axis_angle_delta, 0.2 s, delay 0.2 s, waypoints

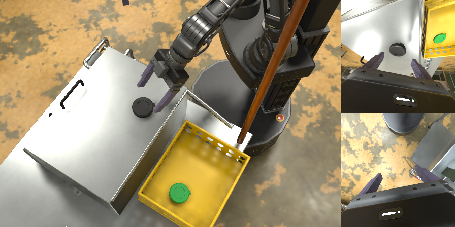R 549 -199 1067, 0 0 -100, 0 100 0, 110. L 547 339 1178, 57 18 -80, -30 95 0, 91. Camera 593 862 2167, -8 -41 -91, -97 23 -1

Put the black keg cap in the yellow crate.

right position: 0.0 0.0 0.0
left position: 0.1 -0.4 0.0; rotation: -0.69 -0.33 -0.65 0.3
